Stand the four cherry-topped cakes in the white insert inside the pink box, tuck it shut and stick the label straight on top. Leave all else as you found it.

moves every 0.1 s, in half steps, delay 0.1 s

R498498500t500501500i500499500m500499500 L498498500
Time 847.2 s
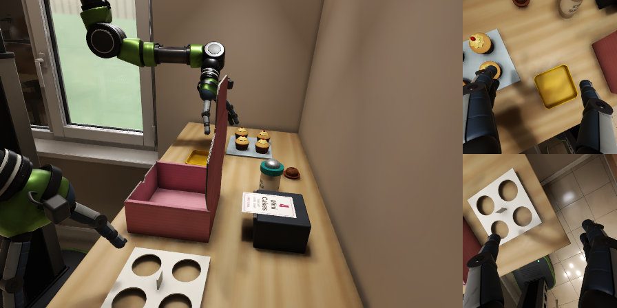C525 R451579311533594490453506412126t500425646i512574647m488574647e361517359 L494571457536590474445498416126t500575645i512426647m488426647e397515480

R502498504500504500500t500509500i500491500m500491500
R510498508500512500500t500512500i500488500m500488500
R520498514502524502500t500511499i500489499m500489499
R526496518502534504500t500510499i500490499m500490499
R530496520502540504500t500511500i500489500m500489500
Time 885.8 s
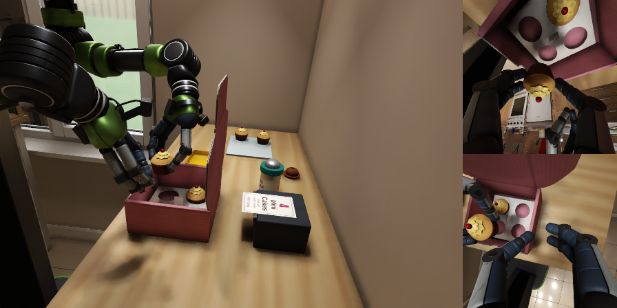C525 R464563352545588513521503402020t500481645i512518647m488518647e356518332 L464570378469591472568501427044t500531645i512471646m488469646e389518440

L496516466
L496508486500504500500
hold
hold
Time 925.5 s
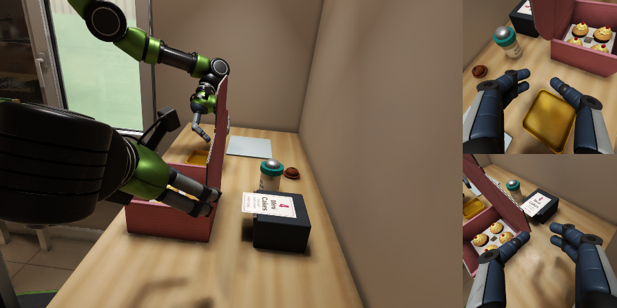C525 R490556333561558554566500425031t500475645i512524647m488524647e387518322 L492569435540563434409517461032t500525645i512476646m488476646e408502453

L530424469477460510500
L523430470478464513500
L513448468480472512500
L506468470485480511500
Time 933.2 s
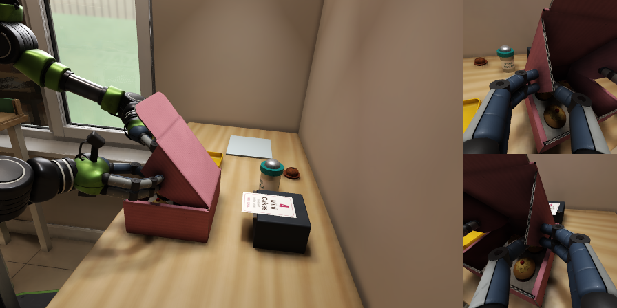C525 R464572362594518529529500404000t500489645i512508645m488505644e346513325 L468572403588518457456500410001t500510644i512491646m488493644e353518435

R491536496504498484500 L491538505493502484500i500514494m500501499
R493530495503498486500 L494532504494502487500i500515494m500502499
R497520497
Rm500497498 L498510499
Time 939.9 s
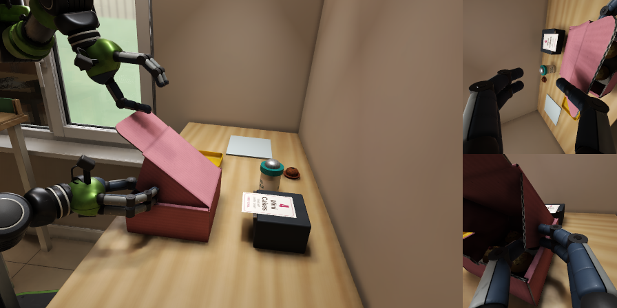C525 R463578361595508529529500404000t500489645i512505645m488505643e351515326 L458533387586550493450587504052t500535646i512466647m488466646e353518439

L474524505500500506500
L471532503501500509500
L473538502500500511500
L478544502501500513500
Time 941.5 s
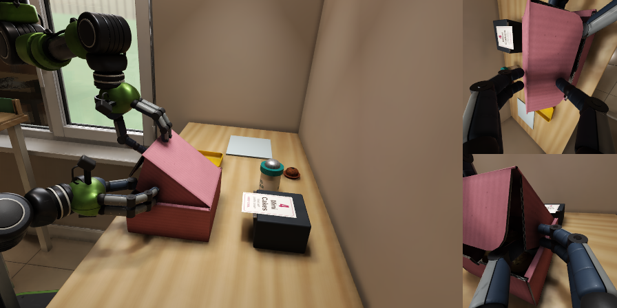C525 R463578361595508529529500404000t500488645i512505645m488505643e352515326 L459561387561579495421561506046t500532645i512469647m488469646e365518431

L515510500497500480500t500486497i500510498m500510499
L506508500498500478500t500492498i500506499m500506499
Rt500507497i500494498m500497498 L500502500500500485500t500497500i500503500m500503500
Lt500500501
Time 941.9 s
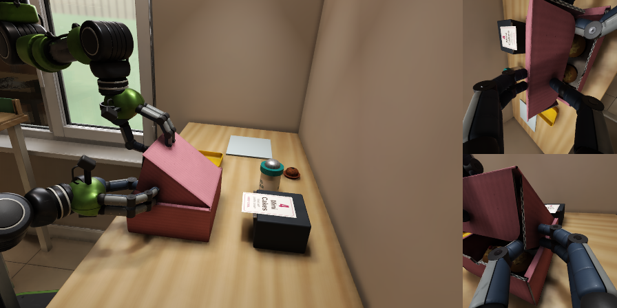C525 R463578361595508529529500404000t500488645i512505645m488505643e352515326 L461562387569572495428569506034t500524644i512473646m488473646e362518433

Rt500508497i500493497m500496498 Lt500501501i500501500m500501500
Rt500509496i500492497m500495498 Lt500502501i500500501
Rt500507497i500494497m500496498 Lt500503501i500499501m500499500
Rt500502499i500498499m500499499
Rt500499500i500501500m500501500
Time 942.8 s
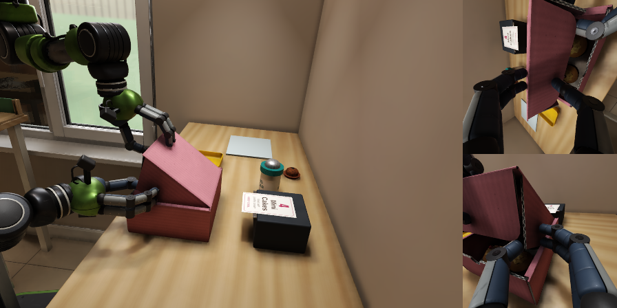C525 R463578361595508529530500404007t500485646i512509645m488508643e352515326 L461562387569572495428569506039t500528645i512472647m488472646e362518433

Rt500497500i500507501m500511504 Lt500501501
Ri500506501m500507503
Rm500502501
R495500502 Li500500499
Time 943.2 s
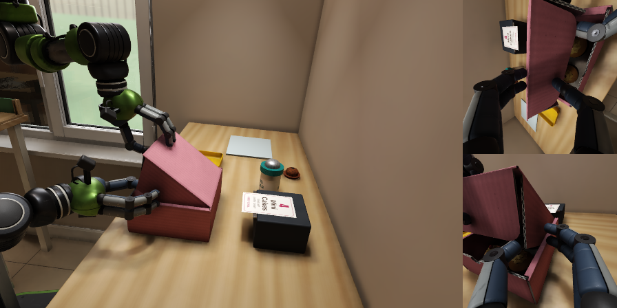C525 R463578361595508529530500404017t500482646i512516646m488517646e352515326 L461562387569572495428569506040t500528645i512472647m488471646e362518433

R475500503
R451500504
R431498505
R424498506501498496500t500499500i500502500m500501500
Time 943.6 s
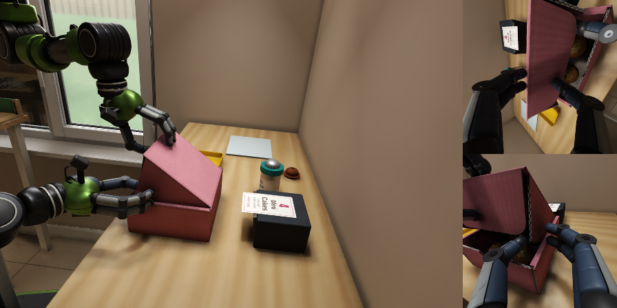C525 R455578362595509529530500404018t500482646i512516646m488517646e347514326 L461562387569572495428569506040t500528646i512471646m488471646e362518433

R431498500504498489500 L496506500500500496500
R444498490508496480500i500501500 L491512501498500488500
R467494474506494470500 L487524501498502484500
R490492460498490462500 L484530502497502480500
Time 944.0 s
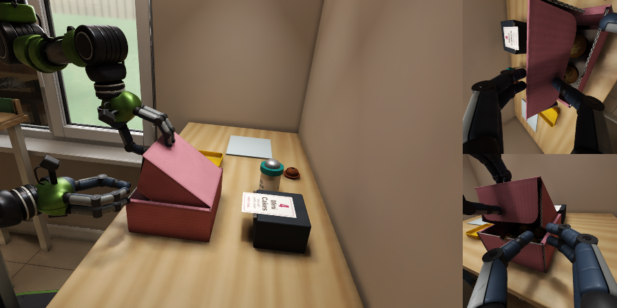C525 R446577359595496532532499405020t500481646i512518646m488518646e344513328 L460565387573568494433574506041t500529646i512471646m488470646e359518435

R517488447490488461500 L483534504499500480500
R537486439483486461500 L482536502499500480500t500501500i500499500m500499500
R556484434476486463500 L484532502500500485500t500503500i500498500m500498500
R570484431471488465500 L485530500t500501500i500499500m500499500
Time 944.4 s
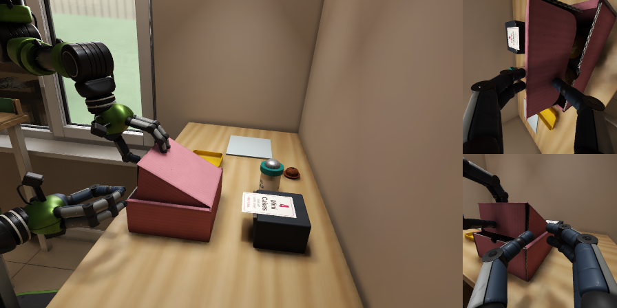C525 R451575351590480540537484408020t500481646i512518646m488518646e358516335 L458570387580560494440580505043t500530646i512469646m488469646e353518439

R587484433467488470500 L487524501498500495500t500502500i500499500m500499500
R599484440464490473500 L489522500500500500500t500505500i500496500m500496500
R612484452459490479500 L488516502501500513500t500508500i500494500m500494500
R620486464456490487500 L487508501502500529500t500508500m500494500
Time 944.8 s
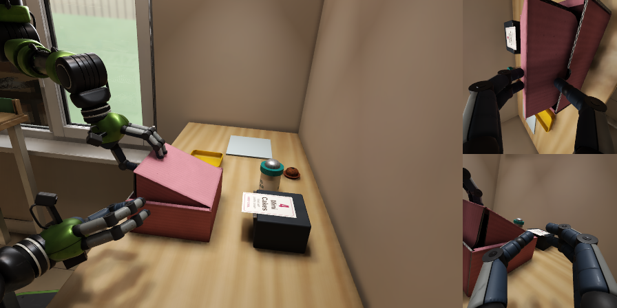C525 R467572341582474550538459417020t500481646i512518646m488518646e375518328 L456573387580560494440580505050t500532645i512465646m488465646e352518440

R625490479455490495500 L484506502503500540500t500511500i500493500m500493500
R623494493454490501500 L482508502503500542500t500512500i500494500m500494500
R616498507453490505500 L481518503502500533500
R602502519453488505500 L484522502501500520500t500500501
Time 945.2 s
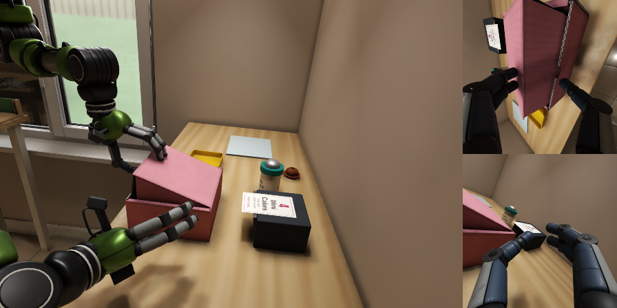C525 R489571338578488561542438434020t500481646i512518646m488518646e388518322 L453575387565576495424565506069t500543645i512457646m488456646e357518436

R581510528454486503500 L486532503t500496501i500501501m500501501
R562516533455484499500 L487536501t500496500i500503501m500502501
R542522536457484496500 L490536503i500504501m500504501
R526526538459482490500 L493534501i500504500m500504500
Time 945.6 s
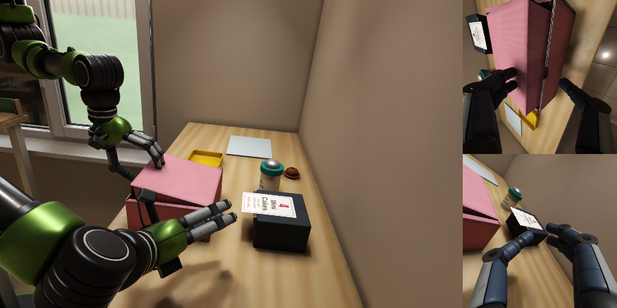C525 R501574344573506569547423457020t500481646i512518646m488518646e397516320 L451581388562578495422562506065t500539646i512457647m488457647e358518436

R513530544460480486500 L495530502i500504500m500504500
R505530547462478483500 L496524500i500504500m500504500
R505528552465478480500 L496516500i500504500m500504500
R508526555468478478500 L496510500i500504500m500504500
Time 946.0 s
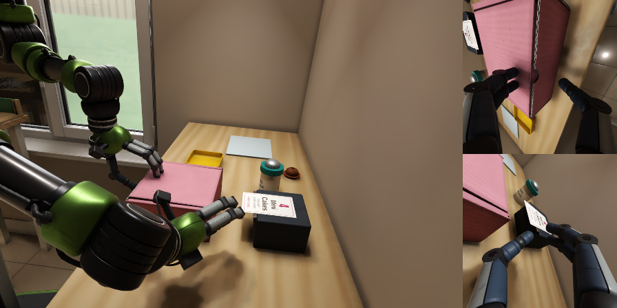C525 R503580351565515575543411481020t500481646i512518646m488518646e400515322 L451586388562578495422562506063t500539645i512459647m488459647e358518436

R514518551473482481500 Li500504499m500504499
R517512543480486486500 L497502501
R512504529488492491500 L497492501m500504499
L497484501i500503500
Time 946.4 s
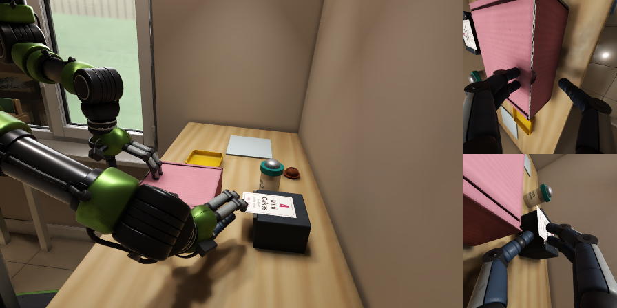C525 R506583359559519578535406497020t500481646i512518646m488518646e404514324 L450586388562578495422562506061t500539645i512461646m488461646e358518436

L497472501
L499466502500500500500i500501500m500500501
L499472502i500499500
Lm500499500
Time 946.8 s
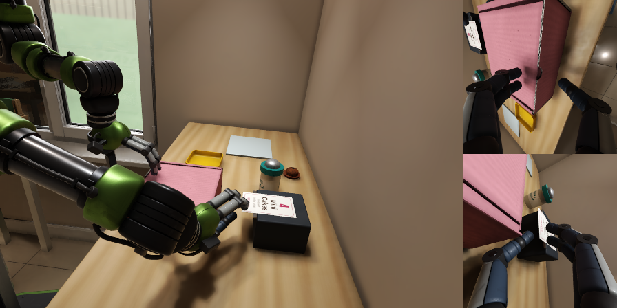C525 R506583360559520578534406498020t500481646i512518646m488518646e404514324 L450581388562579495422562506059t500539645i512463646m488463647e357518436

hold
L498498499
hold
R501498503
R508502512
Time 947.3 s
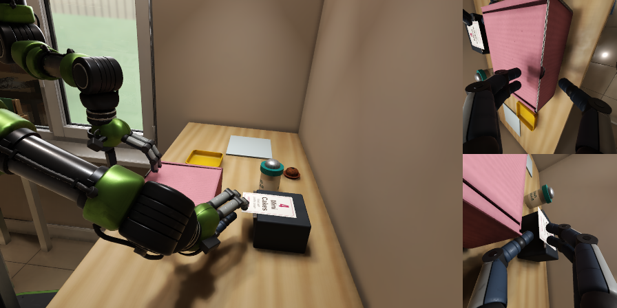C525 R506583360559520578534406498020t500481646i512518646m488518646e404514324 L450581388561579495422562506059t500539645i512463646m488462646e357518436

R516504524
R525504536
R528502539
R524500537
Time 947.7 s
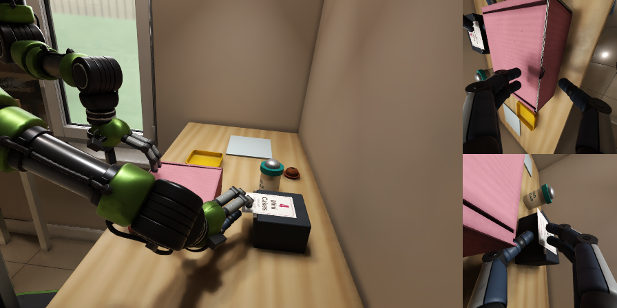C525 R510584365559519578534406497020t500481646i512518646m488518646e409513325 L450581388562579495422562506060t500539645i512463646m488462646e357518436

R519500529
R512498520
hold
hold
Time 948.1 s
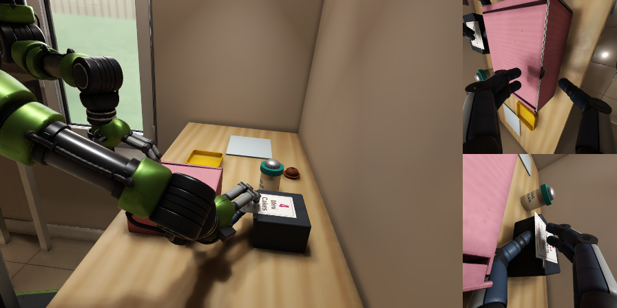C525 R513584369559520578534406498020t500481646i512518646m488518646e412511326 L450581388562579495422562506060t500539645i512463646m488462646e357518436

Rt500504500i500496500m500497500
Rt500505500m500496500
Rt500505500i500495500
Rt500505500i500495500m500496500
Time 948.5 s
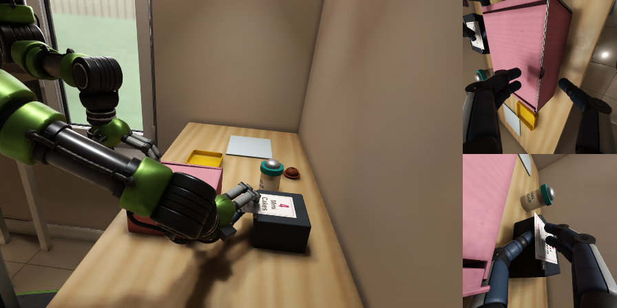C525 R513584369559520578534406498011t500486646i512514646m488514646e412511326 L450581388562579495422562506060t500539645i512463646m488462646e357518436

Rt500505500i500495500m500496500
Rt500505500i500495500m500496500
Rt500505500i500495500m500496500
Rt500505500i500495500m500496500
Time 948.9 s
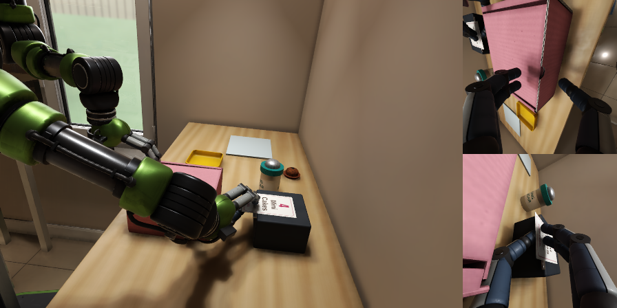C525 R513584369559520578534406498002t500491646i512509647m488511646e412511326 L450581388562579495422562506060t500539645i512463646m488462646e357518436

Rt500501500i500499500m500499500
Rt500503498i500499499m500497499
Rt500506496i500496497m500495497
Rt500507496m500494497
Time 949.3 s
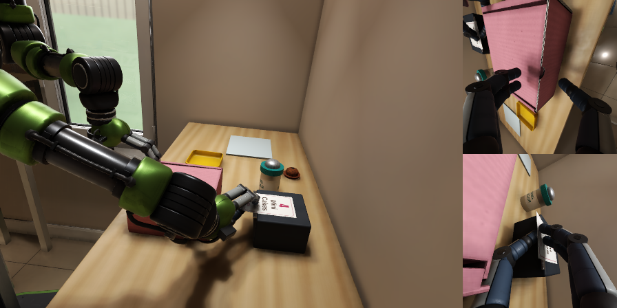C525 R513584369559520578534406498000t500493645i512507646m488511647e412511326 L450581388562579495422562506060t500539645i512463646m488462646e357518436

Rt500507497i500495498m500494498
hold
Rm500493498
Rt500507497
Ri500495498
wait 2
L499488502500502500500
L499476502500508500500t500496500i500504500m500504500
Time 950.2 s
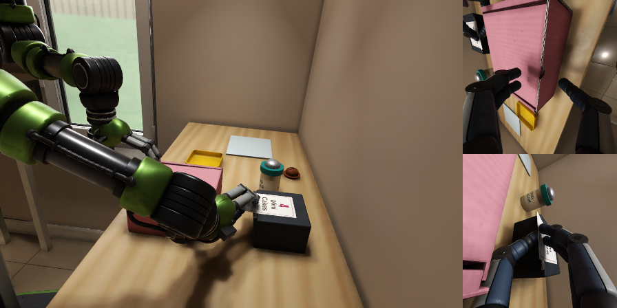C525 R513584369559520578534406498000t500494645i512506646m488510646e412511326 L450580388561579495422562507060t500539645i512463646m488462646e357518436

L499468502500516500500t500495500i500505500m500505500
L499466502500526500500t500495500
L502466505500536500500t500495500i500505500m500505500
L504466506502542501500t500495500i500505500m500505500
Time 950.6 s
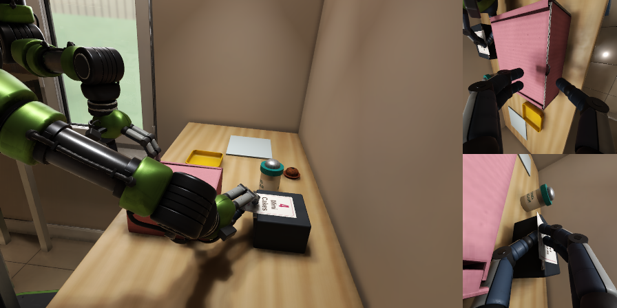C525 R513584369559520578534406498000t500494645i512506646m488510647e412511326 L451575388560579486423562517049t500534645i512467646m488467646e356518437

L506470507502544501500t500495500
L508476507502544501500t500495500i500505500m500505500
L512484509500544500500t500495500i500505500m500505500
R496496500 L513488511500544500500t500495500
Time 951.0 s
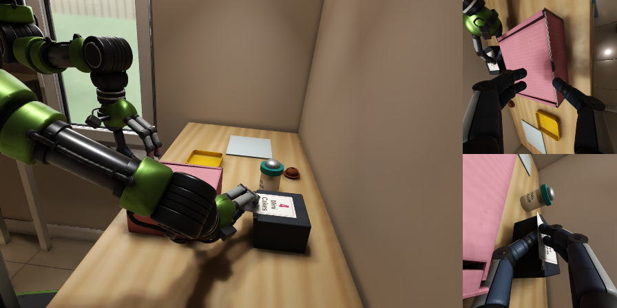C525 R513584369559520578534406498000t500494645i512506646m488510646e412511326 L452570389553579470431561539036t500527645i512474646m488474646e357518436

R489476500 L517494511500546500500t500495500i500504500m500504500
R483454500 L519496512501546498500t500495500i500504500m500504500
R474426500 L519500512501546498500t500495500i500504500m500504500
R470410501t500504498m500495498 L519500512500544500500t500495500i500504500m500504500
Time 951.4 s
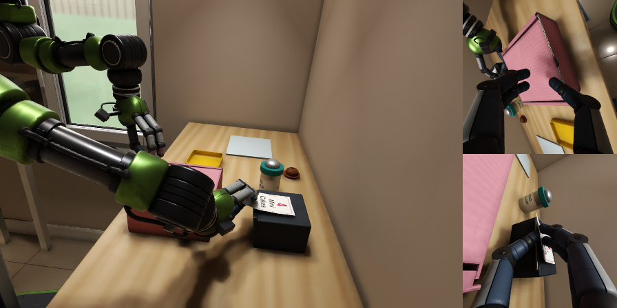C525 R511576369559520578535406498000t500494645i512507646m488509646e406514326 L456570391543579456445561557025t500521645i512478646m488478646e360518435

R464408505t500505498i500494498 L523498511502544501500t500495500i500504500m500504500
R458418509501500498500t500506498m500494498 L529498514502544501500t500495500i500504500m500504500
R440430515 L535498514502546501500t500495500i500504500m500504500
R420442522i500494497 L541500516500544500500t500495500i500504500m500504500
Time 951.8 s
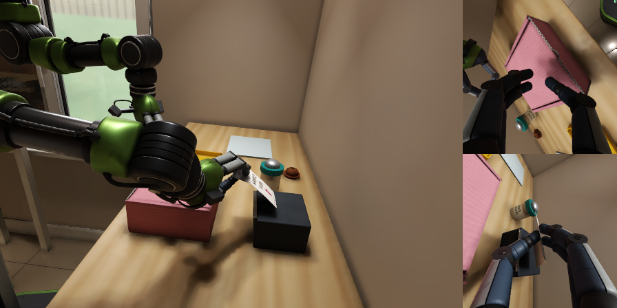C525 R504564370559520578534406498000t500494645i512506646m488509646e393517327 L460570392531580448459561568016t500515645i512482646m488482646e367518433

R397456532 L547498517500544500500t500495500i500504500m500504500
R385466540501502498500 L552500521501544498500t500495500i500504500m500504500
R379484544 L557500525501546498500t500495500i500504500m500504500
R380498542 L564502528503546499500t500495500i500504500m500504500
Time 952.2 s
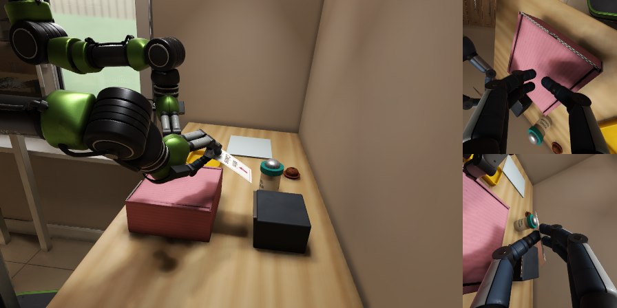C525 R486557376560520577534406498000t500494645i512506646m488509646e373518327 L469570395516579441479561577005t500509646i512487646m488487646e378516432

R387512535 L570504530502544501500t500496500i500504500m500504500
R399522526502500501500 L574506530502540501500i500504500m500504500
R426530518t500503498i500496498m500497498 L567506527500534500500i500504500m500504500
R452534511 L556504522501526498500i500505500m500504500
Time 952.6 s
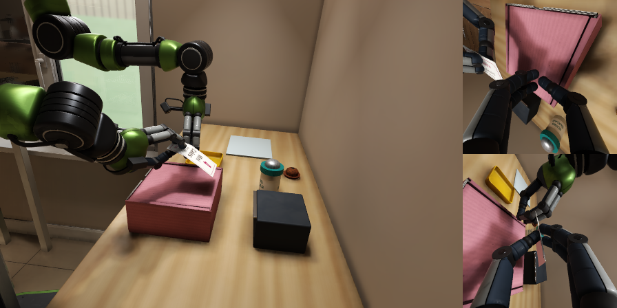C525 R468561381561520577534406497000t500494645i512506646m488509646e357516324 L482572401499579439500561579000t500506646i512492646m488492646e395510431

R476534506500500504500 L533500515i500505500m500505500
R488536502501500509500 L514498508t500497499i500501499m500501499
R496536500501500513500 Lt500493497i500503498m500504498
R498536499502500516500 L498498499500500500500t500489495i500507497m500507497
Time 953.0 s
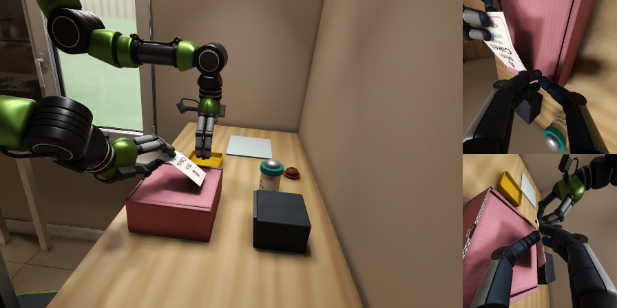C525 R466567382560522577538408497000t500494644i512506646m488509646e357516323 L485572402497580440504560580000t500504645i512494646m488494646e400508431

R498534499502500516500 Li500507497
R498530499501500513500 L498500499t500499500i500501500m500501500
R498518499501500509500
hold
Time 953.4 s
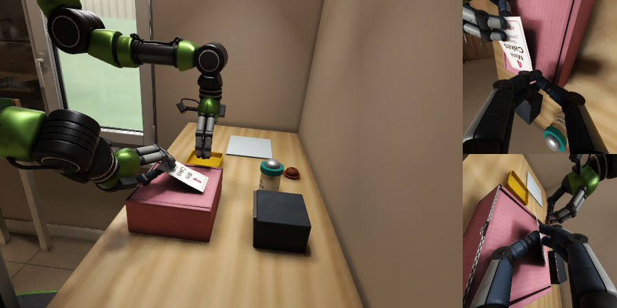C525 R466573382558526577546411496000t500494644i512506646m488509646e360517324 L485572402497580440504560580000t500503645i512494646m488494646e400508431

R497500501 Lt500499499
hold
hold
hold
